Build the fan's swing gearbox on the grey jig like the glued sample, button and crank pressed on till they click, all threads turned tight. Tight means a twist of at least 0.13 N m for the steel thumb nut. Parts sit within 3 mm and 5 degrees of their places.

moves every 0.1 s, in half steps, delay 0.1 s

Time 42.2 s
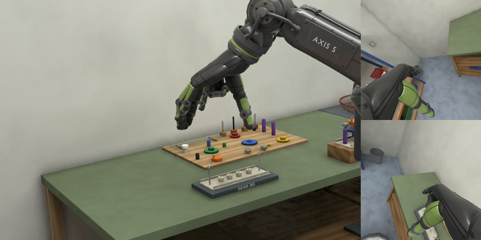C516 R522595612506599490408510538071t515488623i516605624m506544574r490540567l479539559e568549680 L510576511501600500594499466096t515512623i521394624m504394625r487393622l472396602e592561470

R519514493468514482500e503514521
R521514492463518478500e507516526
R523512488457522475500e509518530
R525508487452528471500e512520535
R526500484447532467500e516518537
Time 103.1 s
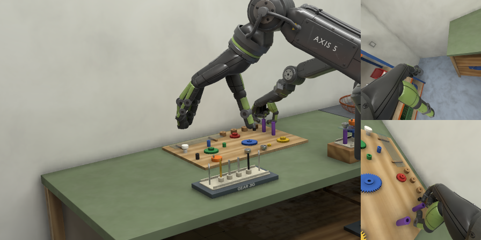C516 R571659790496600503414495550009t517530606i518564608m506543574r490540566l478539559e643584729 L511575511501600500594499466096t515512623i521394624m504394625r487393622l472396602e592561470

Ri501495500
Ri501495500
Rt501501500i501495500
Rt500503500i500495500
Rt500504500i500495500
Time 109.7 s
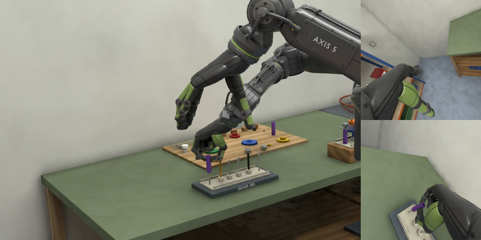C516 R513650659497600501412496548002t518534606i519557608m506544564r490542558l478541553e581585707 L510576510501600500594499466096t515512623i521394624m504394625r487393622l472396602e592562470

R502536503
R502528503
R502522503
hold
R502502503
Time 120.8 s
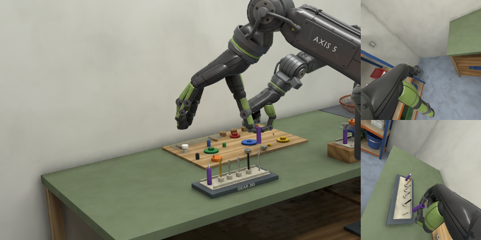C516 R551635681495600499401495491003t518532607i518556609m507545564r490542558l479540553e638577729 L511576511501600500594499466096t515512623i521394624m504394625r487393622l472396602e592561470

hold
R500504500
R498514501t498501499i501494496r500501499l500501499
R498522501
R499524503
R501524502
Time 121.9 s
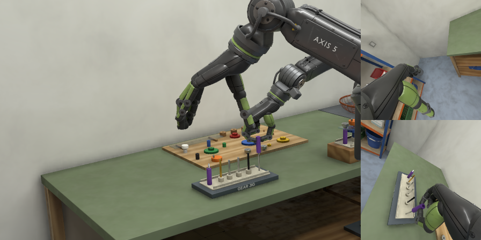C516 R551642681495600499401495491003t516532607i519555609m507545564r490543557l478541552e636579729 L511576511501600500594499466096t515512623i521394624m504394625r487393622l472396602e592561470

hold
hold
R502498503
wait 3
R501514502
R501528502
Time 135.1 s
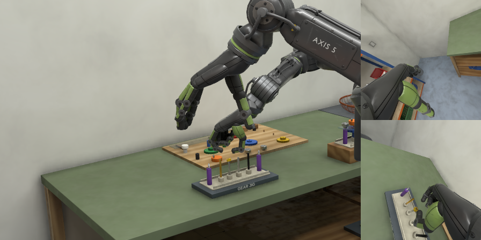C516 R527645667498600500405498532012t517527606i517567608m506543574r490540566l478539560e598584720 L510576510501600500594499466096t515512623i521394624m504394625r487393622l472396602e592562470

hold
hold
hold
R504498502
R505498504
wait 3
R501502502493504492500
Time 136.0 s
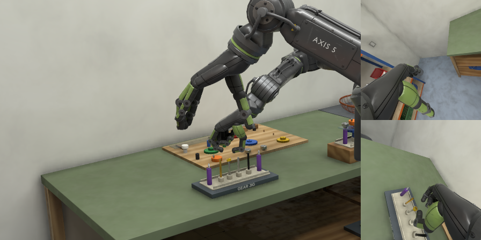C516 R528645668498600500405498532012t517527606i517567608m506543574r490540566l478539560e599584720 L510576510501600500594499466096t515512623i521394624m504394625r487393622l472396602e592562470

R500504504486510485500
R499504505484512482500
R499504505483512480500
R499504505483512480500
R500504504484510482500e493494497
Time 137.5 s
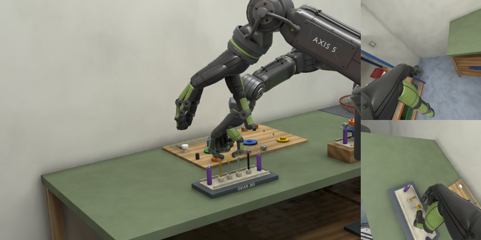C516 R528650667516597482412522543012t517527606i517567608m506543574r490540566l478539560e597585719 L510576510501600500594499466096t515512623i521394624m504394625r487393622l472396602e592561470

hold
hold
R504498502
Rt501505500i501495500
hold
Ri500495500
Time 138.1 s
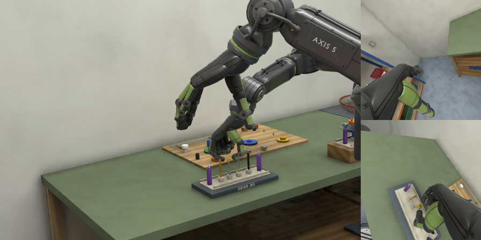C516 R528651667516597482412522543008t518530607i518563608m506543574r490540566l478539560e597585719 L510576510501600500594499466096t515512623i521394624m504394625r487393622l472396602e592561470

Rt500502500i500495500
Ri500495500
Rt500502500i501494500
Rt500503500i501494500
Rt500504500i501494500
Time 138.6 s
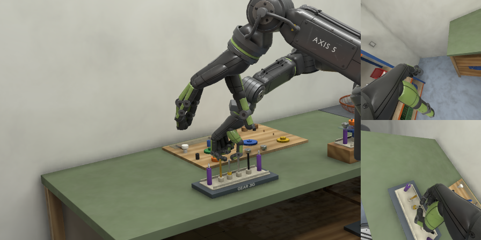C516 R528651667516597482412522543001t518534607i519556609m506543574r490540566l478539560e597585719 L510576510501600500594499466096t515512623i521394624m504394625r487393622l472396602e592561470

Ri501495499
Rt500503500
Rt500503499i500498499
Rt500499499
Rt500501498i500496498m500500499r500500499l500500499
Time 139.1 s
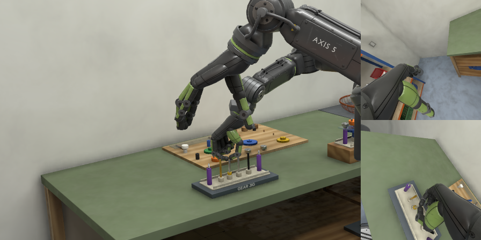C516 R528651667516597482412522543000t518537607i519552608m506543574r490540566l478539560e597585719 L510576510501600500594499466096t515512623i521394624m504394625r487393622l472396602e592561470

Rt500502498i501496497m500500497r500500497l501500497
R503498501501500502500t500503498i501495497
R504498500507500503500t500503499i501496498m500500497r500500497
R504498500513500506500m500500497r500500497l501500497
R502498499514500512500m500500497
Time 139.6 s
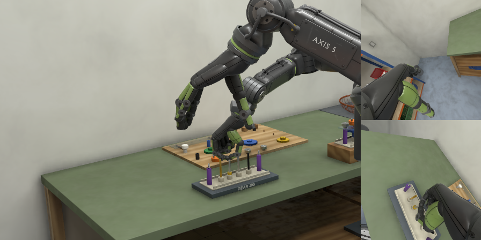C516 R528651667513598487412518544000t518538605i520549607m506543570r490540562l479539556e596585718 L510576510501600500594499466096t515512623i521394624m504394625r487393622l472396602e592561470

R503498498514500515500t500503499m500500497r500500497
R503500498515500517500m500500497r500501498l500501498
R504500500515500517500m500500497r500501498
R504500500510500513500t501502500i500499500m500501498
R504500500508500509500t501503499i500498499r500502499l500501500
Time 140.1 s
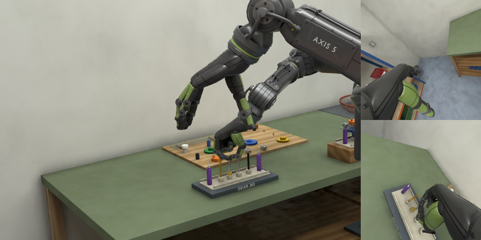C516 R528651667500600499411500545000t517538605i520549607m506543566r490540559l479540553e595587718 L510576510501600500594499466096t515512623i521394624m504394625r487393622l472396602e592561470

Rl500501499e497498499
hold
Rm500501499r499501499
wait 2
Rt500499500i500503500m500500502r500500502l501500502
Rt500494501i499511501m500499505r500501504l500499502
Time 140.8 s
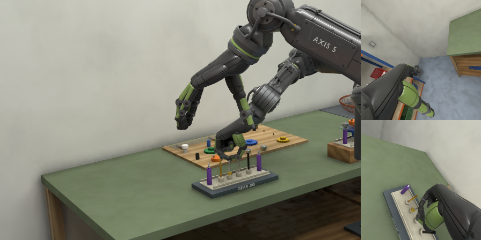C516 R528651667497600501410497544000t518538605i520549607m506545564r490543558l478541552e595587718 L510576510501600500594499466096t515512623i521394624m504394625r487393622l472396602e592561470

Rt500490502i498516501m500499508r500499504l501498505
Rt500489503i498515501r500499503l500499503
R501498502t500493501m500500505r500499502
Ri500503500r500500502l500500502
Rt500500499r500500502
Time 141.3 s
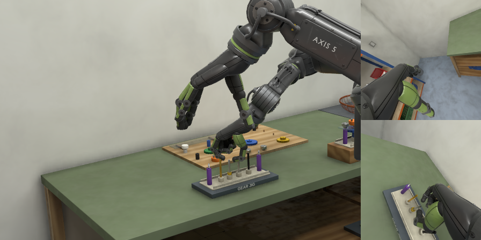C516 R528651667498600501410497545013t518527607i518567608m506544573r490542562l478540557e595587718 L510576510501600500594499466096t515512623i521394624m504394625r487393622l472396602e592561470

Ri500499500r500500502
Rl500500502
R503494501r500499501
R503478501l501500501
R503460505r500499501l501500500
R503446521500502500500
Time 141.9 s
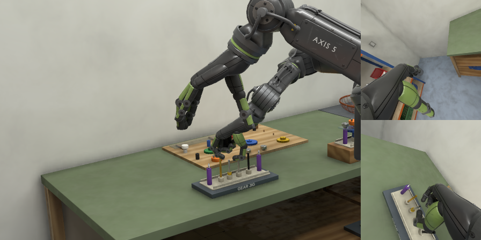C516 R528648667498600501411497545012t518528606i518566608m506544574r490541565l479539560e595585718 L510576510501600500594499466096t515512623i521394624m504394625r487393622l472396602e592561470

R504446545500506500500
R504462572501508502500e549476527
R505484593501510502500e560480529
R505496605500510500500
R505498605500510500500
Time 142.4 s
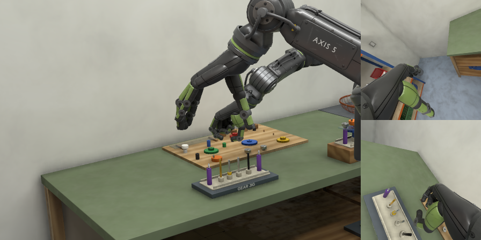C516 R529639684497600502414496550012t518528606i518566608m506544574r490541566l479539560e608580724 L510576511501600500594499466096t515512623i521394624m504394625r487393622l472396602e592561470

R505498605501510502500
R505498605501512502500
R506498604501512502500
R506498604501510502500e538494509
R506498604501510502500
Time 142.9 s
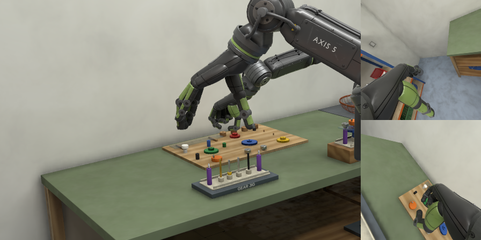C516 R529639712497600503419496559012t518528606i518566608m506544574r490541566l479539560e622580728 L510576511501600500594499466096t515512623i521394624m504394625r487393622l472396602e592561470

R505500602500510500500
R507510601500512500500
R508522598501512502500
R507538594501510502500
R506550583501508502500
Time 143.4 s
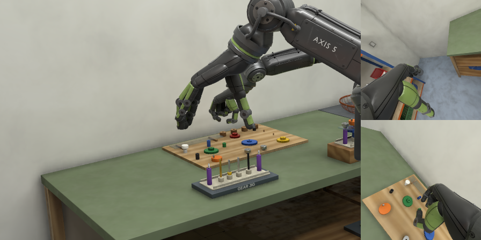C516 R531644742497600503426496567012t518528606i518566608m506544574r490541566l479539560e626582729 L510576511501600500594499466096t515512623i521394624m504394625r487393622l472396602e592561470

R504560561501506502500e492514498
R503564540e485512498
R502552520e489516497
R502538503e492516498
R501518497500502500500
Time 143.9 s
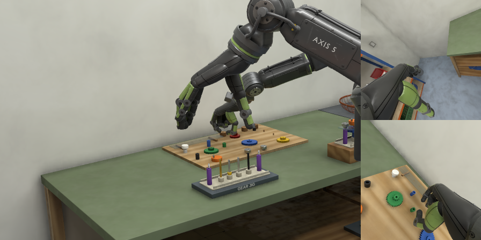C516 R532658752497600503428495569012t518528606i518566608m506544574r490541566l479539560e623586728 L510576511501600500594499466096t515512623i521394624m504394625r487393622l472396602e592562470

hold
R503498501
hold
hold
R502508499501500502500
R500518500
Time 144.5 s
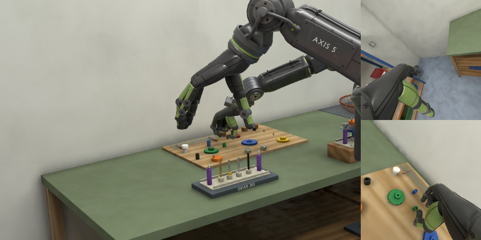C516 R532660752496600504428495570012t518528606i518566608m506544574r490541566l479539560e623586728 L510576511501600500594499466096t515512623i521394624m504394625r487393622l472396602e592562470

R500526500
R500526500
R502522499
R503514501
R503506501
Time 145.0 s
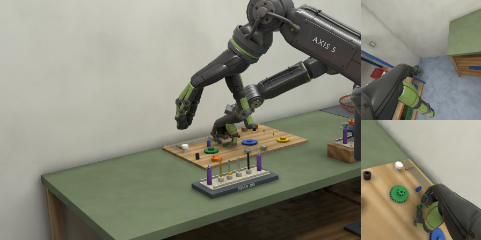C516 R531667752496600504428495570012t518528606i518566608m506544574r490541566l479539560e621589727 L510576511501600500594499466096t515512623i521394624m504394625r487393622l472396602e592562470

R502500499
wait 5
R502496499
hold
hold
hold
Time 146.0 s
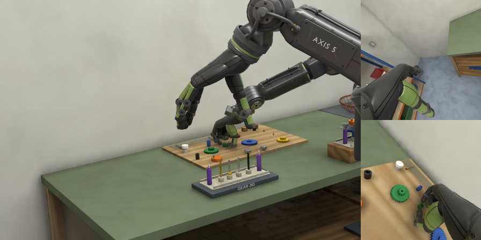C516 R531667752496600504428495570012t518528606i518566608m506544574r490541566l479539560e621589727 L510576511501600500594499466096t515512623i521394624m504394625r487393622l472396602e592562470

Rt500505500i500495500
hold
Ri500495500
Ri501495500
Rt500501500i501495500
Rt500497500i501495500
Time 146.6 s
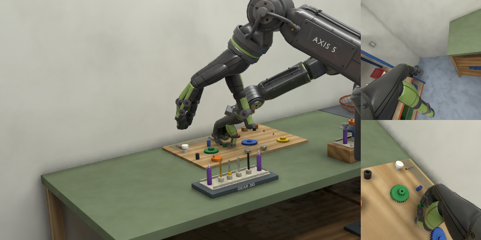C516 R531667752496600504428495570003t518533606i519558608m506544574r490541566l479539560e621589727 L510576511501600500594499466096t515512623i521394624m504394625r487393622l472396602e592562470

Rt500496500i500495500
Rt500501499i500499499
Rt500504499i500499499m500500497r500500498l500500498
Rr500500497
R502492499t500503499i500497499m500500497l501500497
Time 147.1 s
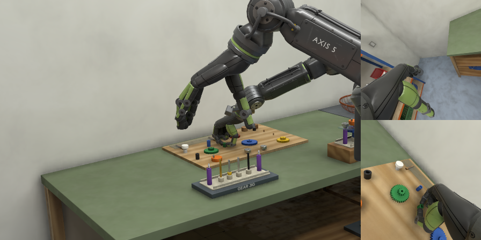C516 R531667752496600504428495570002t517533606i519557608m506544571r490541563l479539558e621589727 L510576511501600500594499466096t515512623i521394624m504394625r487393622l472396602e592562470

R502478499m500500497r500500497
R500456496t500502499i501496498m500500497r500500497l501500498
R497438488500498500500m500500497l500500498
R493428469500494500500m500500497r500501498
R491424450500492500500e507470503
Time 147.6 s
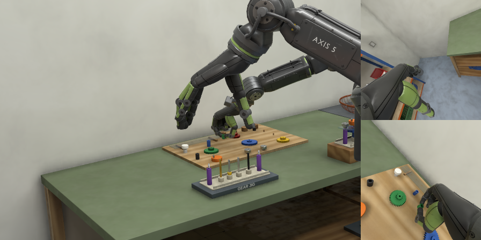C516 R530655749496600504427494568001t517534606i519557608m506544568r490541560l479539555e624585728 L510576511501600500594499466096t515512623i521394624m504394625r487393622l472396602e592562470

R486428431500490500500r500501499l500501499
R486438419500488500500
R487452409499486498500
R488460407499484498500
R493472404499484498500
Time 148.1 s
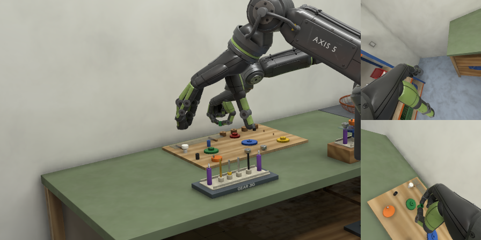C516 R527640727496600503420495559001t518534606i519557608m506544566r490541559l478540554e622580728 L510576511501600500594499466096t515512623i521394624m504394625r487393622l472396602e592561470

R497478399500484500500e477492497
R502488398500484500500e476492496
R506494398498482501500e476496496
R512498399497482499500e475498494
R517500401499482498500e473500493
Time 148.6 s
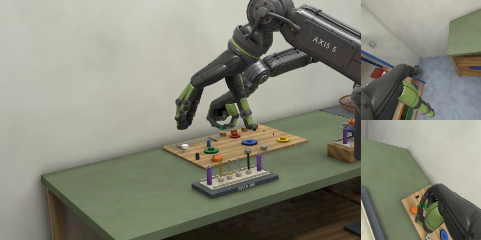C516 R527637699495600502411495546001t518534606i519557608m506544566r490541559l478540554e616579727 L510576511501600500594499466096t515512623i521394624m504394625r487393622l472396602e592561470

R523500399500482500500e473500493
R529500401500482500500
R530506410499482498500
R528520427497484499500
R522532452497490499500
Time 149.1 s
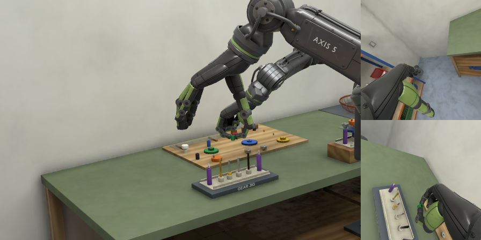C516 R534639674496600501405495531001t518534606i519557608m506544566r490541559l478540554e609581725 L510576510501600500594499466096t515512623i521394624m504394625r487393622l472396602e592561470

R512534477500494500500
R506526494500498500500
R503512501
hold
hold
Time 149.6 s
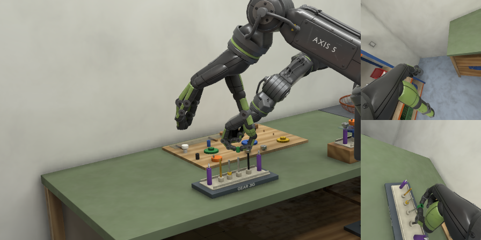C516 R535645671496600501404496529001t518534606i519557608m506544566r490541559l478540554e607584724 L510576510501600500594499466096t515512623i521394624m504394625r487393622l472396602e592561470

hold
hold
R502498503
R500498504
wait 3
R504512502
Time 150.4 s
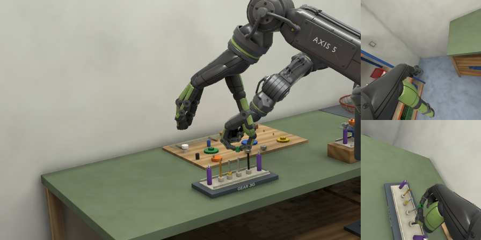C516 R535645671496600501404496529001t518534606i519557608m506544566r490541559l478540554e607584724 L510576510501600500594499466096t515512623i521394624m504394625r487393622l472396602e592561470

R502524503
R502526503e496506498
R503520501
R503510501
R503504501
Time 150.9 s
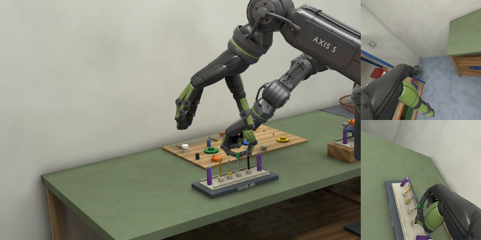C516 R535650672496600501404496529001t518534606i519557608m506544566r490541559l478540554e607586724 L510576510501600500594499466096t515512623i521394624m504394625r487393622l472396602e592561470

hold
hold
R503512501
R503528501
R501538502
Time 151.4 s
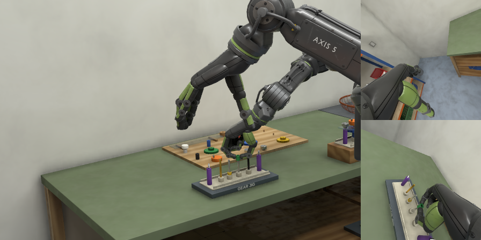C516 R535654672496600501404496529001t518534606i519557608m506544566r490541559l478540554e607587723 L510576510501600500594499466096t515512623i521394624m504394625r487393622l472396602e592561470

R501536502
R503530501
R503520501
R501510502
hold
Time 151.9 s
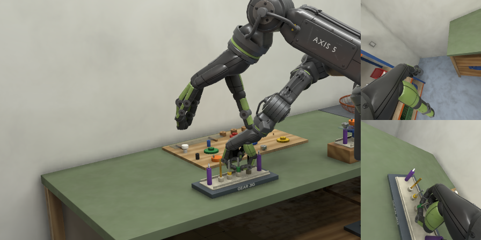C516 R535660672496600501404496529001t518534606i519557608m506544566r490541559l478540554e606591723 L510576510501600500594499466096t515512623i521394624m504394625r487393622l472396602e592561470

hold
hold
Ri500498499
Rt500501500i500499500
Rt500498500i500502500
Rt500496501i500504500
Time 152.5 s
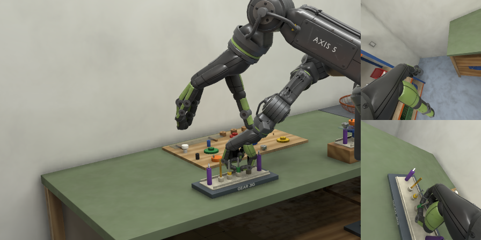C516 R535660672496600501404496529001t517534606i519557608m506544566r490541559l478540554e606591723 L510576510501600500594499466096t515512623i521394624m504394625r487393622l472396602e592561470

Rt500492500i499509500m500500501r500500501l500500501
Rt500492500i499509500m500500504r500500502l500500502
Rt500497500i499506500m500500506r500501503l500500503
Rm500500506r500501503
Rt500502500r500500502
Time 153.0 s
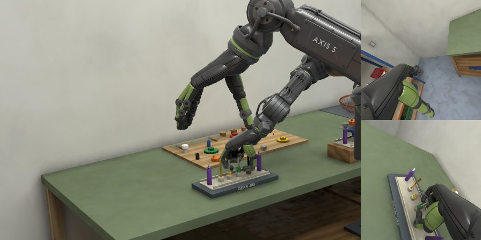C516 R535661672496600501404496529014t517526607i518567608m506544572r490542562l478540557e606591723 L510576510501600500594499466096t515512623i521394624m504394625r487393622l472396602e592561470

Rr500500502l500500502
R503490501m500500501
R503472501r500499501
R504448502r500499501l501499501
R502426503e503458505
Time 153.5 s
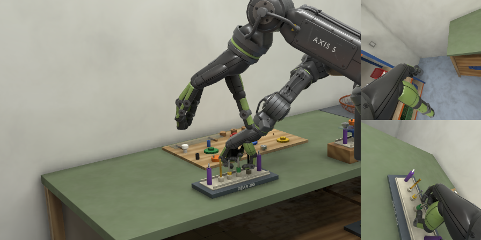C516 R535657672496600501404496529013t517527606i518567608m506544574r490542564l478540559e607589723 L510576510501600500594499466096t515512623i521394624m504394625r487393622l472396602e592561470

R503410501r500499501e503450505
R503398501r500499501e506448506
R496404512500498500500e516454507
R478430541500496500500e523466507
R462458572500492500500
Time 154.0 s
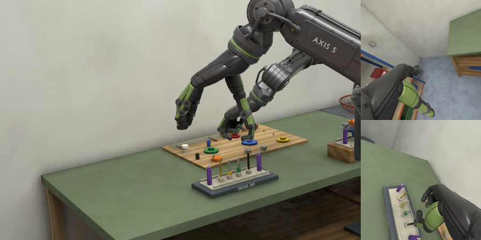C516 R534633673495600501404495528013t517527606i518567608m506544574r490540566l479539559e610577725 L510576510501600500594499466096t515512623i521394624m504394625r487393622l472396602e592562470

R456480590500490500500
R458496598500490500500
R462500600501492502500
R468498601501492502500
R472498601501490502500
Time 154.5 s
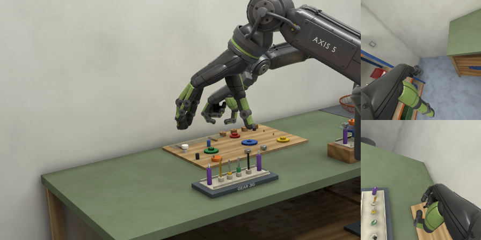C516 R522630698496600501402496520013t517527606i518567608m506544574r490540566l479539559e617577727 L510576511501600500594499466096t515512623i521394624m504394625r487393622l472396602e592562470

R478498602501490502500e513496502
R483502604501492502500
R488504603501492502500
R492514603500490500500
R497524603500490500500
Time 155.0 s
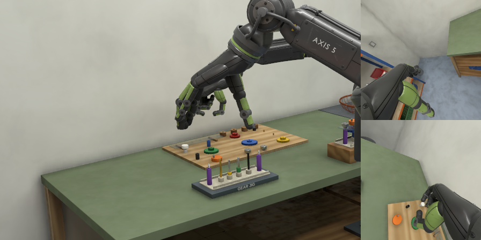C516 R517631726495600500401495512013t517527606i518567608m506544574r490540566l479539559e618578727 L510576511501600500594499466096t515512623i521394624m504394625r487393622l472396602e592562470

R501536598501492502500
R505546593503494501500
R507560585503494501500
R507568570501494502500
R507572550e471536487
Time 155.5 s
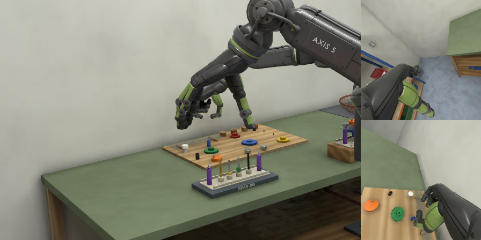C516 R517644750495600500400495505013t517527606i518567608m506544574r490540566l479539559e612587725 L510576511501600500594499466096t515512623i521394624m504394625r487393622l472396602e592562470

R506568529502498499500
R504552514
R502534503
R502514499501500502500
hold
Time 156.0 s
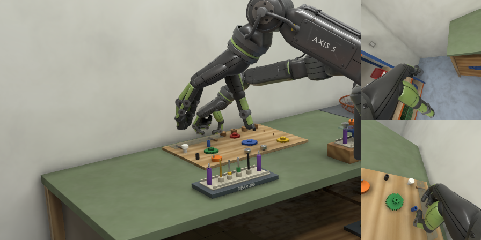C516 R517658756495600500400495503013t517527606i518567608m506544574r490540566l479539559e608593723 L510576511501600500594499466096t515512623i521394624m504394625r487393622l472396602e592561470

hold
hold
hold
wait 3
R501508497
R501518497
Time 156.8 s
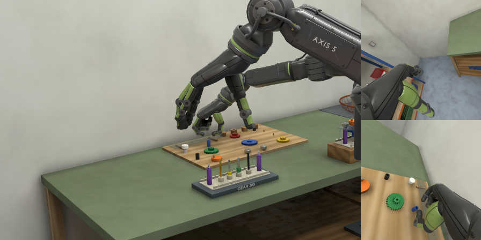C516 R517659756495600500400495503013t517527606i518567608m506544574r490540566l479539559e608594723 L510576511501600500594499466096t515512623i521394624m504394625r487393622l472396602e592561470

R502524499
R503524501
R502522499
R500514500
R502506499
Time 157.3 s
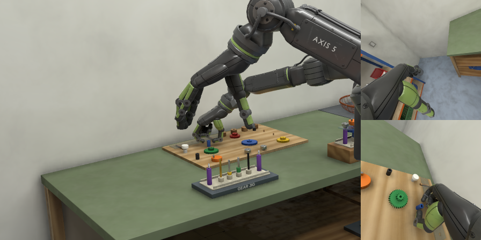C516 R517665756495600500400495503013t517527606i518567608m506544574r490540566l479539559e606597721 L510576511501600500594499466096t515512623i521394624m504394625r487393622l472396602e592561470

hold
hold
hold
R501498502t500505500i500495500
R502498503
Ri500495500
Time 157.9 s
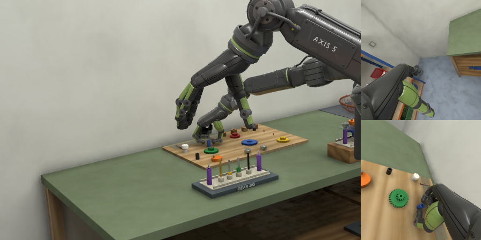C516 R517666756495600500400495503008t517530607i518564608m506544574r490540566l479539559e606598721 L510576511501600500594499466096t515512623i521394624m504394625r487393622l472396602e592561470

Ri501495500
Rt500501500i501495500
Rt500497500i501495500
Rt500496500i500495500
Ri500494500
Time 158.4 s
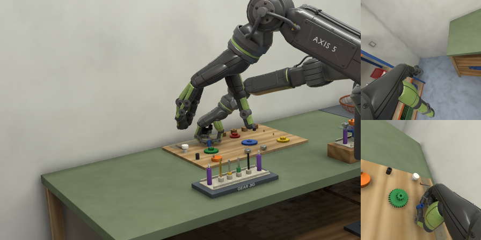C516 R517666756495600500400495503005t517530607i519557608m507544574r490540566l479539559e606598721 L510576511501600500594499466096t515512623i521394624m504394625r487393622l472396602e592561470

Ri500495500
R502494499t500502500i500499499
R502482499t500505499i500498498m500500498r500500498l500500498
R502466499m500500497r500500497
R503444489i501496498l501500497
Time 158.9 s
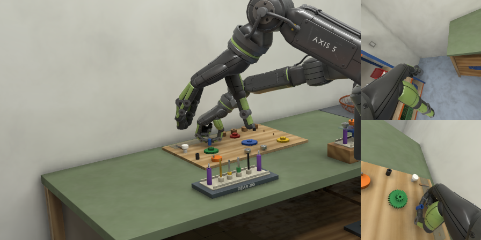C516 R517662756495600500400495503002t517532607i519555608m507544572r490540564l479539558e607596722 L510576511501600500594499466096t515512623i521394624m504394625r487393622l472396602e592561470

R502428476500502500500m500500497r500500497e530452519
R504420456500506500500m500500497r500500497l501500498
R504422437500508500500m500500497l500500498
R505428420500510500500
R509440410497512499500m500500498r500501498l500501499
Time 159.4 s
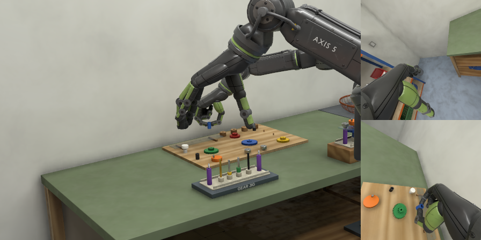C516 R518643743495600501401494509002t518532607i519555608m507544568r490540561l479539555e617583727 L511575511501600500594499466096t515512623i521394624m504394625r487393622l472396602e592562470

R514454403497512499500
R517464401499512498500
R522474398500514500500
R526482396498514501500e510484501
R532490399497514499500
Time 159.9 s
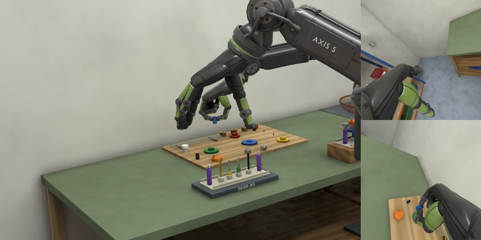C516 R523634716495600502402494521002t518532607i519555608m507544567r491541559l479540554e623577728 L510576511501600500594499466096t515512623i521394624m504394625r487393622l472396602e592562470

R538496400497516499500
R541500401497516499500
R544500403499516498500
R551500406499516498500
R555502409499514498500
